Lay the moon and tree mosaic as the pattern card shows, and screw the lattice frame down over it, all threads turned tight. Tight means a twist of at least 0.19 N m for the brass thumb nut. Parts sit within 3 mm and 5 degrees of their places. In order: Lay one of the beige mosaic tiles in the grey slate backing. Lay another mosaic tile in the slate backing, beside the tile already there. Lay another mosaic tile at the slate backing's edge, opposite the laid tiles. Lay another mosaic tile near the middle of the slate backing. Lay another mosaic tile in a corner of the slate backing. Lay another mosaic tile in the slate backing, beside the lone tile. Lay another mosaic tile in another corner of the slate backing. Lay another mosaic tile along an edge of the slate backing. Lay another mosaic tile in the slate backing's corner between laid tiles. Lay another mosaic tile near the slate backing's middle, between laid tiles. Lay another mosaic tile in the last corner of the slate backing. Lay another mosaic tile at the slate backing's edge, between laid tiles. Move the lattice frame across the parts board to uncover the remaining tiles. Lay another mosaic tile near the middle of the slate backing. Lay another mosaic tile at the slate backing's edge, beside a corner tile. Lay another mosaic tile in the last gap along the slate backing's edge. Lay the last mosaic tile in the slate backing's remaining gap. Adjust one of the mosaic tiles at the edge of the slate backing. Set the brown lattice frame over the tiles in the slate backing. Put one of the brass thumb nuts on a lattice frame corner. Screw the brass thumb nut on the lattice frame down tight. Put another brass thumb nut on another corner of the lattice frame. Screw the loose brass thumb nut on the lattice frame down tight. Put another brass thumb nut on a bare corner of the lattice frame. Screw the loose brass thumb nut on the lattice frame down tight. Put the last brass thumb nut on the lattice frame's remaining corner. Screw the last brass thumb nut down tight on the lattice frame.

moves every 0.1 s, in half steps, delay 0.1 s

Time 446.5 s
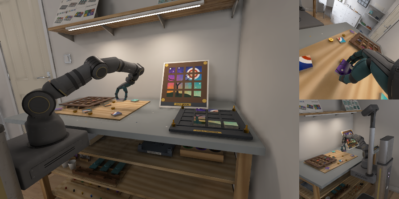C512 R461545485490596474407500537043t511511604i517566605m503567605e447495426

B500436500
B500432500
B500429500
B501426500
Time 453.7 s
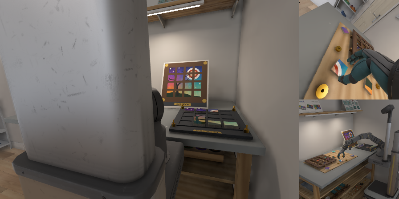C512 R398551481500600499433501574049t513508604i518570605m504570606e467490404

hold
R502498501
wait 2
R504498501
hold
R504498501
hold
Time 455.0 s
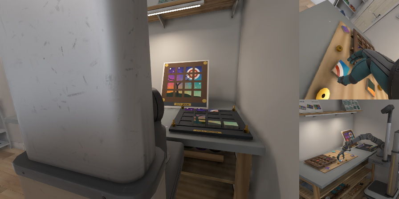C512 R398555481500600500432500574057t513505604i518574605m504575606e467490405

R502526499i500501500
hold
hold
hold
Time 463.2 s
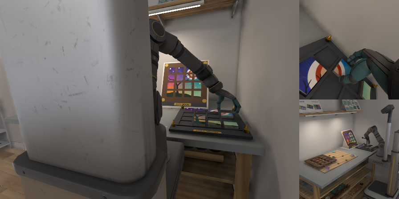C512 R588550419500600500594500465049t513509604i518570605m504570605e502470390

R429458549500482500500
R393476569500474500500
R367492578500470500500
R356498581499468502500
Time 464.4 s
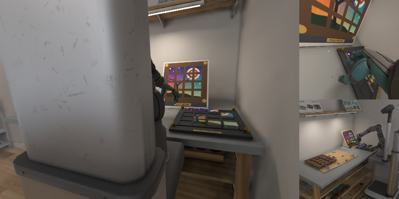C512 R518546451501600500599499517049t513509604i518570605m504570605e486463375

R339500529499466502500
R336500524499466502500e458508503
R336500518499466502500
R335500512499468502500
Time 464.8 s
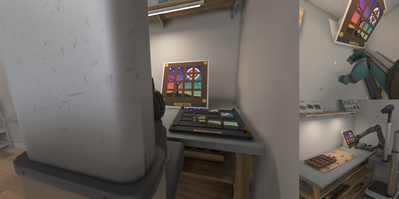C512 R489546456500600499593500536049t513509604i518570605m504570605e479464376

R335502505499468502500
R335510499499466502500
R350520495501468502500
R378532492502474501500
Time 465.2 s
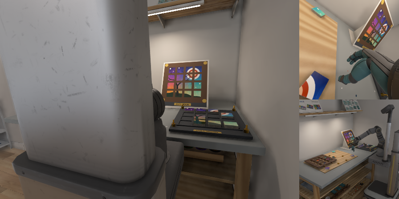C512 R460548457500600499584500554049t513509604i518570605m504570605e471467377

R419532493500484500500
R460520495499492502500
hold
R502500501
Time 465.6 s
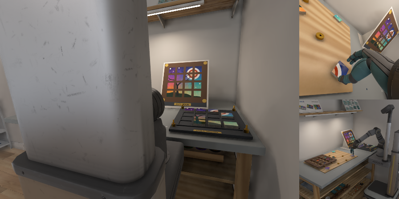C512 R449552456500600499580500560049t513509604i518570605m504570605e466470378

hold
R502500501500500500500
R502504501t500495500i500504500m500504500
R502514499
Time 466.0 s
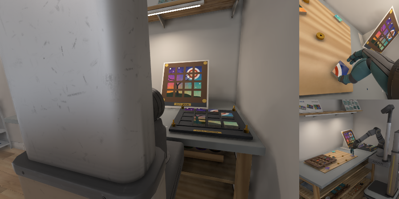C512 R449552456500600499580500560051t513508604i518571605m504571605e466470378

R504526501502500501500
R504534501
R504530501
R502518499
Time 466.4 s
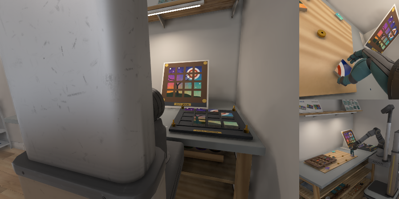C512 R449557456500600500580500560057t513504604i518574605m504574605e465471380

hold
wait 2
Rt500503500i500497500m500497500
Rt500505500i500495500m500495500
Rt500505500
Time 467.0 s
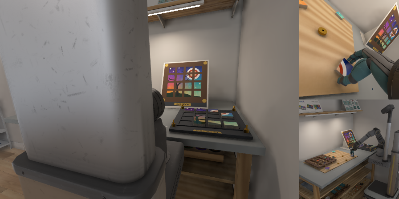C512 R449558456500600500580500560055t513505604i518573605m504573605e464471380

Rt500505500i500495500m500495500
Rt500505500i500495500m500495500
Rt500504500i500495500m500495500
Rt500501500i500499500m499500500
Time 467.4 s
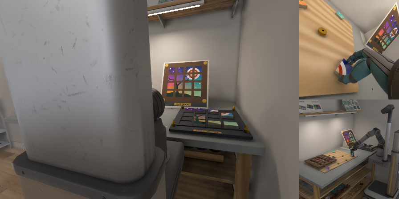C512 R449558456500600500580500560045t513509605i518567605m504567605e464471380

Rt500507500i500497500m500499500
Rt501512499i500494499m500498499
Rt501513498i500493499m500496499
R504496501t501513498i499492499m500495499
R504476501i499491499
R508452502m500495499
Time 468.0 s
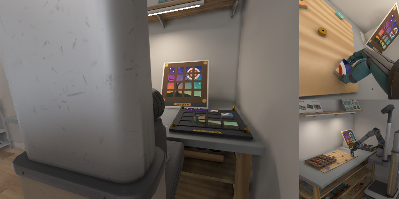C512 R449557456500600500580500560039t513514604i517565605m504566605e465471379

R528432510500496500500t500511499i500492499m500495499
R561426520499494498500t501512499i500492499m500495500
R601444531499488498500
R631468537500486500500
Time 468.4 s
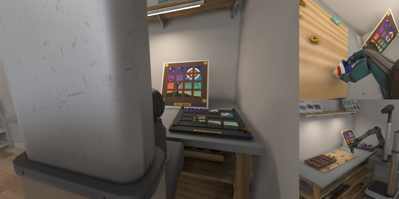C512 R458546459501600500578500563037t513514605i518563605m504564605e472466377

R650488534500484500500t501513498i500492499m500496499
R656496529500484500500
R658498522500484500500
R657498515500484500500
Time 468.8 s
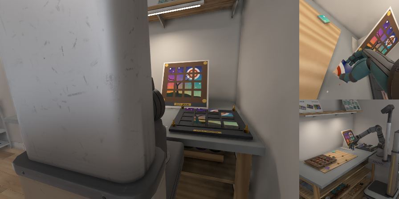C512 R485544464500600500571500571037t513514605i518563605m504564605e482463375

R659498508500484500500
R659498501500484500500
R659498493502484501500
R659498487502484501500
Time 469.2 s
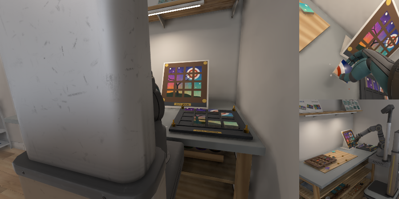C512 R512544465500600499564500577037t513514605i518563605m504564605e490462373

R659498478500484500500
R658498474501484498500
R656498465501484498500
R654498458501484498500
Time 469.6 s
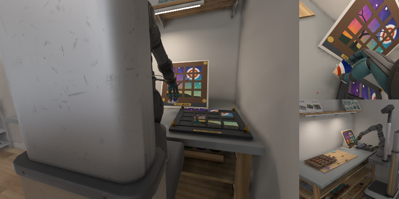C512 R540544460500600500556500583037t513514605i518563605m504564605e496462374

R652498450500484500500t502513497
R649498445500484500500
R647498438501484498500
R645500431501482498500
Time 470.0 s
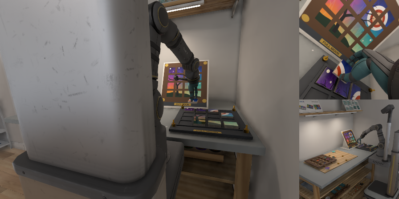C512 R566544450500600500548500588037t513514604i518563605m504564605e506464376

R639506423501482498500
R631514419500482500500
R609526426500486500500e566530509
R584534442500490500500
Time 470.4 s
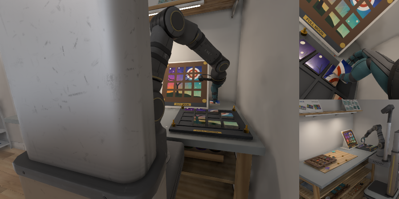C512 R589546437500600500538500592037t513514604i518563605m504564605e519468377

R549526465501494498500
R521514483
hold
hold
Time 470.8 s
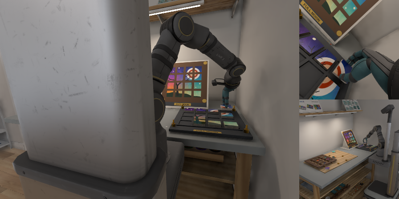C512 R595550432501600500536500593037t513514604i518563605m504564605e523471377

hold
R502510507492504508500
R505520512484508514500
R505524512484508512500
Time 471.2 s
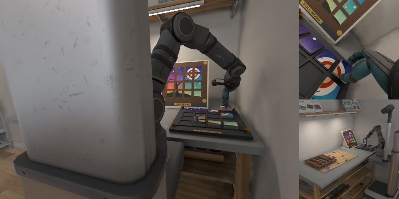C512 R595551433497600496538505593037t513514604i518563605m504564605e524472379

R502522507490504506500
R499516502
R499514502
R500512500
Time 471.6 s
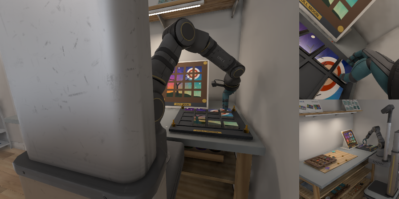C512 R595555433494599492539510592037t513514604i518563605m504564605e526474382

R500508500
R500504500
hold
hold
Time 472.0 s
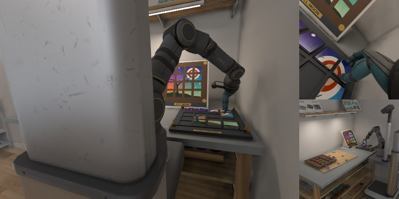C512 R595556433494600492539510592037t513514604i518563605m504564605e526474382

hold
Rt501507499i499496499m500498499
Rt501500500i500499500m500499500
Rt500499500i500501500m500501500
Rt500498500i500502500m500502500
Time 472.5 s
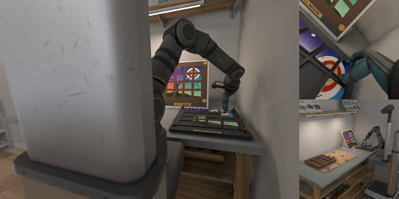C512 R595556433494600492539510592038t513513604i518563605m504564605e526474382

Rt500498500i500503500m500503500
Rt500497500i500503500m500504500
Rt500494500i500507500m500506500
Rm500505500
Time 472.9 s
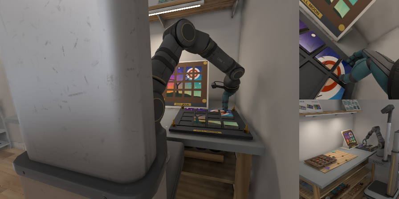C512 R595556433494600492539510592044t513511604i518567605m503568605e526474382

Rt500497500
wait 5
R500498500
R500496500
R500482500505500497500
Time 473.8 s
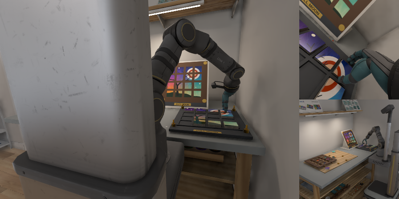C512 R595556433494600492539510592052t513507604i518572605m503572605e526474382

R499460498513500491500
R484446500517492490500
R455442507512478493500
R417456515505458497500
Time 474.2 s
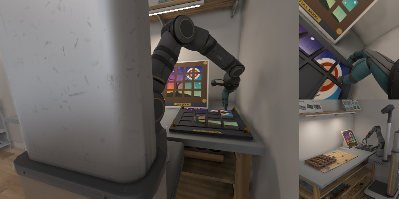C512 R594549434499600499537501593052t513507604i518572605m503572605e522470377

R382474524501438498500
R358490528500426500500
R347498531499420502500
R342500532499418502500
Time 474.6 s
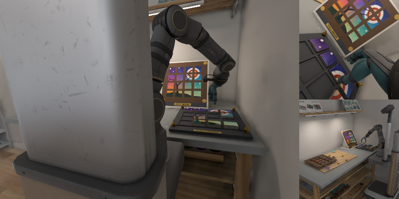C512 R573545438501600500502500600052t513507604i518572605m503572605e515465373

R343500530499418502500
R343500530499418502500
R343500530499418502500
R342500532499418502500
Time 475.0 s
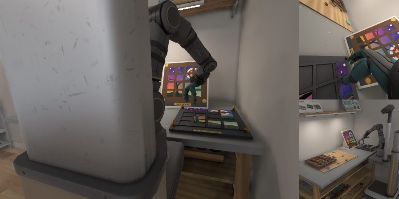C512 R546544444500600500454500589052t513507604i518572605m503572605e510464373

R343500530499418502500
R345500531499418502500
R345500531499418502500
R345500531499420502500
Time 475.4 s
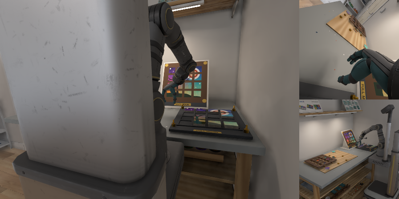C512 R518544449500600500417500556052t513507604i518572605m503572605e507464377

R345498531499420502500
R345498529499420502500
R345498529499420502500
R360500527501428502500
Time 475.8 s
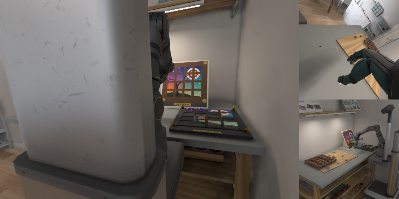C512 R491544455500600499400500509052t513507604i518572605m503572605e505468386

R384500523502442501500
R424500515502460501500
R461498508
hold
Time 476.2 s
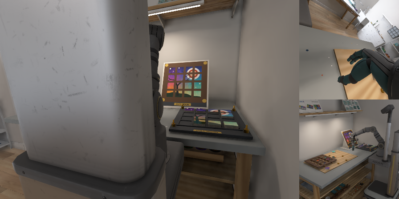C512 R472544459500600500403500476052t513507604i518572605m503572605e503473395

hold
hold
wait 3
R502498499
hold
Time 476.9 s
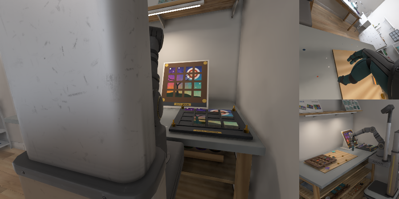C512 R471544459500600500403500475052t513507604i518572605m503572605e503473395

hold
B500502500
B500507500
B499515500
B499523500
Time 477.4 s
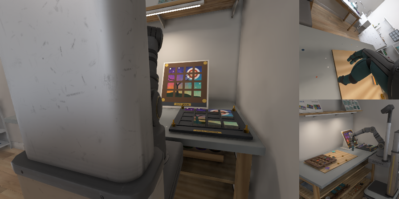C512 R469544460500600500403500475052t513507604i518572605m503572605e500473396

B498531500
B498539500
R500500500 B497547500
B497553500
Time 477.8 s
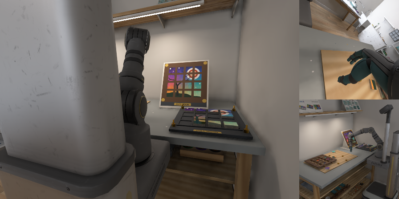C512 R454544465500600500403500475052t513507604i518572605m503572605e486473401

B497558500
B497563500
B496568500
B496571500
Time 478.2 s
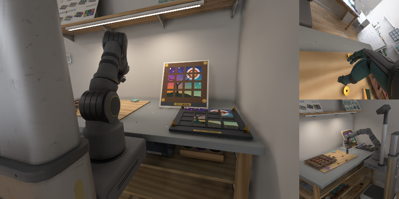C512 R430544473500600500403500475052t513507604i518572605m503572605e461473409

B496573500
B496575500
B496576500
B496575500
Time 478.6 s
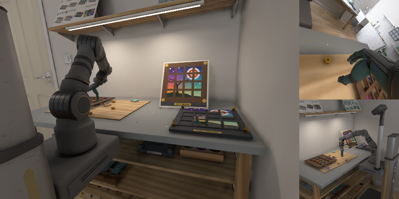C512 R401544483500600500403500475052t513507604i518572605m503572605e432473419

B496574500
B496571500
B496568500
B497564500
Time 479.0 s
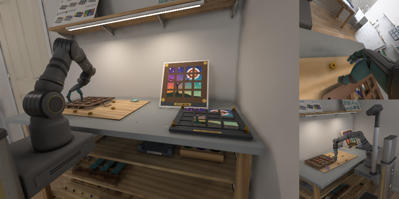C512 R372544492500600500403500475052t513507604i518572605m503572605e404473428

B497560500
B497554500
B497547500
B498540500
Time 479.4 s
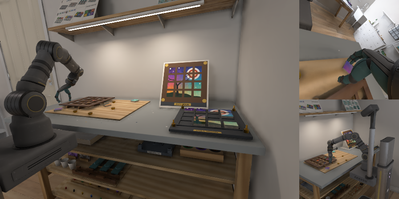C512 R351544500500600500403500475052t513507604i518572605m503572605e383473435

B498533500
B499525500
B499517500
hold
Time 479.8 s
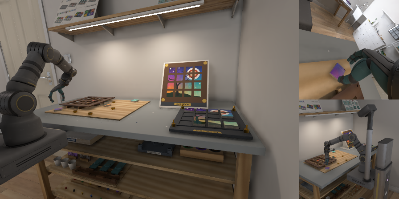C512 R340544503500600500403500475052t513507604i518572605m503572605e372473439

hold
hold
hold
hold
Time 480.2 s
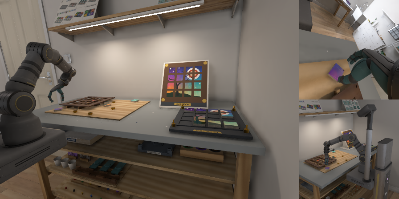C512 R340544503500600500403500475052t513507604i518572605m503572605e372473439

hold
R500520500500498500500t500499500i500501500m500501500
R498542501500496500500t500497500i500503500m500503500
R498558501
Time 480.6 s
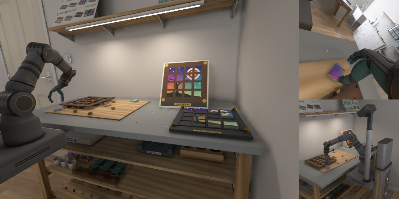C512 R340547503500600500404500474054t513506604i518573605m503573605e372474440

R499558502500498500500
R502552501
R502544501
R500528500
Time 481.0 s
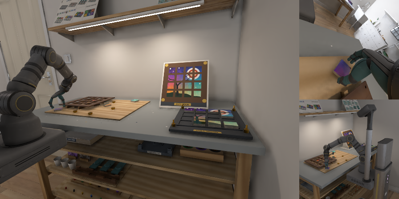C512 R340557504500600500404500473058t513504604i518575605m503574605e373477444

hold
hold
R502498499
hold
Rt500503500i500497500m500497500
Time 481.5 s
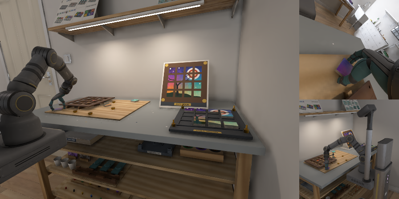C512 R340559504500600500404500473058t513504604i518575605m503574605e373477444

Rt500505500i500495500m500495500
Rt500505500i500495500m500495500
Rt500505500i500495500m500495500
Rt500505500i500495500m500495500
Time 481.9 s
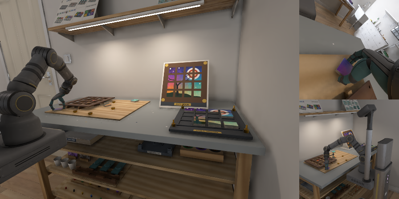C512 R340559503500600500404500473049t513508604i518570605m503570605e373477444

Ri500495500m500495500
Rt500501500i500499500m500499500
Rt500507500i500497500
Rt500512499i500494499m500498499
Rt500514498i500493499m500496499
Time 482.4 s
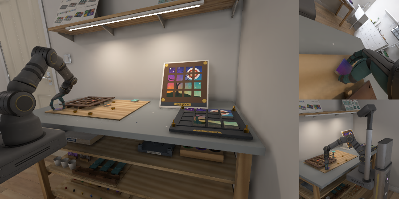C512 R340559503500600500404500473044t513511605i518567605m503568605e373477444

R500496500i500492499m500495499
R500476500i500491499
R506452502500504500500m500494499
R532430504500526500500
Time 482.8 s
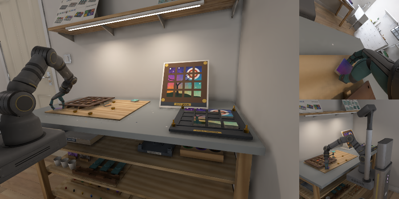C512 R340555504500600500404500473043t513511604i518567605m503567605e373476443

R566424509498552499500
R610442515500586500500
R640468519500606500500
R661490516500616500500
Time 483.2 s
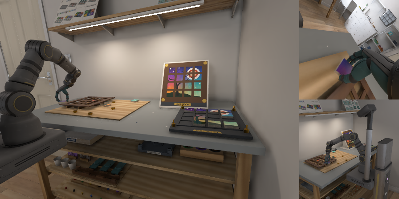C512 R356545506500600500401500517043t513511604i518567605m503567605e375469432

R667498512500616500500
R667498503500612500500t502513498i499492499m500495499
R666498497500608500500
R667498489500604500500
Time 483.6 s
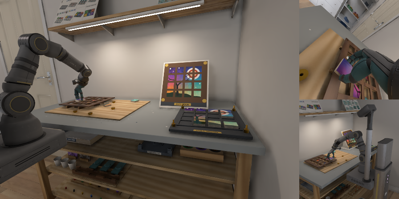C512 R385545507500600500435500576043t513511604i518567605m503567605e377465423

R666500482501600498500
R664500474501598498500
R662500467501596498500
R660500458499594498500
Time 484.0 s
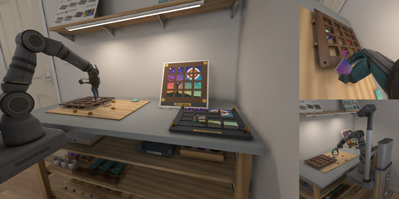C512 R414545502499600500490500600043t514511604i517567605m503567605e378464420

R660500452499592498500
R656500443499592498500t500513499
R654500436501592498500
R650500428501592498500
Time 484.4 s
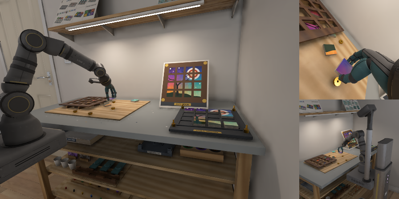C512 R445545491499600500552500586043t514511604i517567605m503567605e380465420

R645498423499592498500
R641500416499592498500
R636500410499592498500e509530560
R632500403499594498500
